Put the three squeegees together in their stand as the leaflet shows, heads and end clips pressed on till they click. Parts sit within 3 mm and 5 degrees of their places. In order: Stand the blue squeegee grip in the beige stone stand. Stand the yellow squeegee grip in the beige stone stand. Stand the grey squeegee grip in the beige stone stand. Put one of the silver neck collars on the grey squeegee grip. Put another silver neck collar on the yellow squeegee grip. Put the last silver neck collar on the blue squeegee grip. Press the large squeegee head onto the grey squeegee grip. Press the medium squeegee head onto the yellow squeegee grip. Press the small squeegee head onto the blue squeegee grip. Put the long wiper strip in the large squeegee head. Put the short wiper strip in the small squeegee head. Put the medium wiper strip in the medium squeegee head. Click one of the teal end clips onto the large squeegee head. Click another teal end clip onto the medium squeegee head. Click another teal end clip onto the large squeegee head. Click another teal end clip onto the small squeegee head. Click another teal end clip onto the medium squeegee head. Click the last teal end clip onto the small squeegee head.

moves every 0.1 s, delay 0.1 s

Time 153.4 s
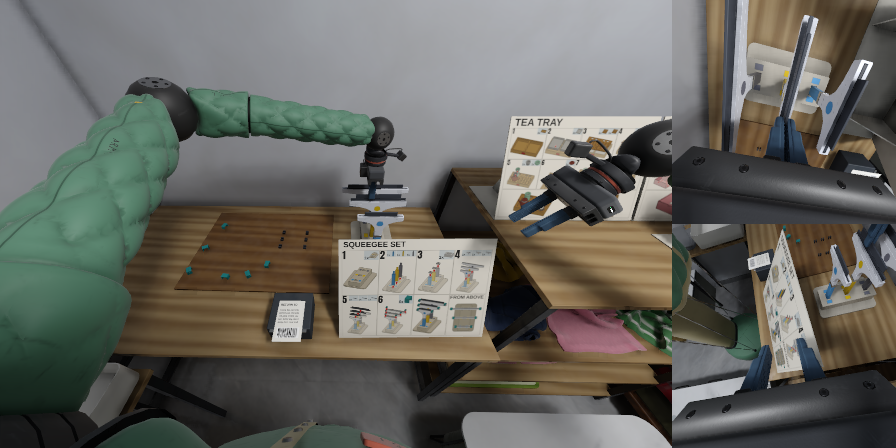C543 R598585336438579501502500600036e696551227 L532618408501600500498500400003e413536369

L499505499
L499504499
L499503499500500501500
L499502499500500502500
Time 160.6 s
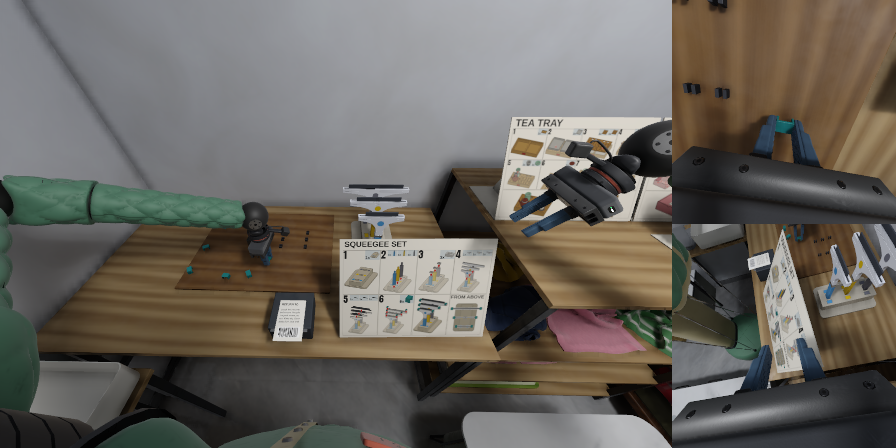C543 R599584336438579501502500600036e697551227 L440667380500600500490500401022e338558326

L531459521500498500500e523484525
L539459526e532484532
L543460529500499500500
L544461530500498500500
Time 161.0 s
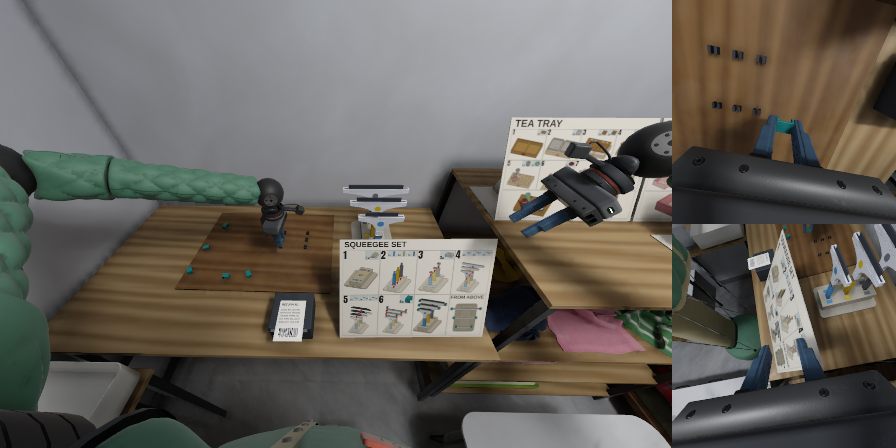C543 R599585337438579501502500600036e697551227 L454651390500600500492500400022e346551335

L544463530
L546463531500498500500e545485533
L547464532e547486532
L546466532501499500500e547487529
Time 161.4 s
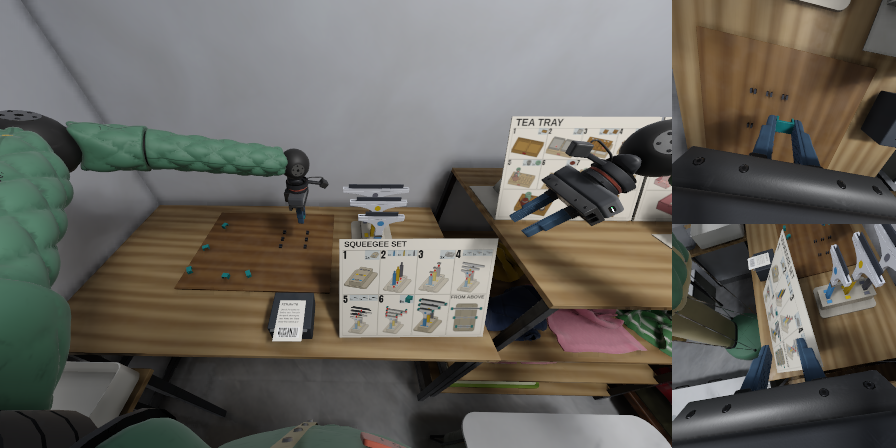C543 R599584336438579501502500600036e697551227 L474635403499600500494500400022e362544347

L546467532501498499500e548489527
L547468532e551492526
L548469532e554493525
L543477529501498500500e553495522
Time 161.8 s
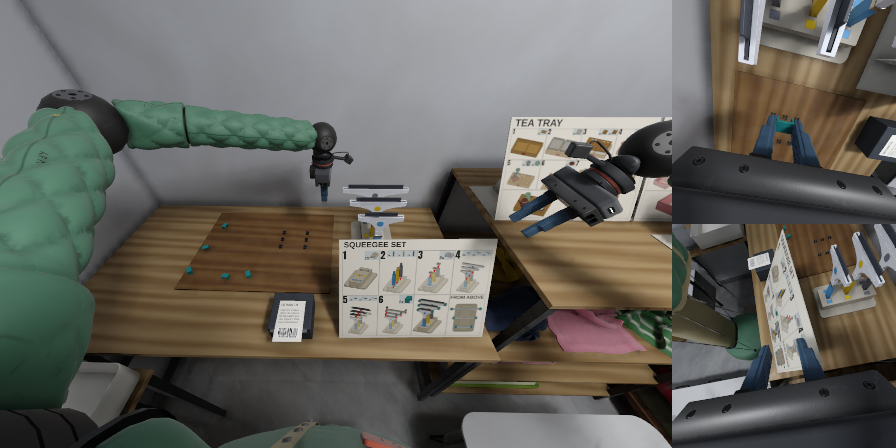C543 R598585336438579501502500600036e697551227 L494622417500600500496500400022e381539358

L538484526
L529493519
L519499513
L508503507
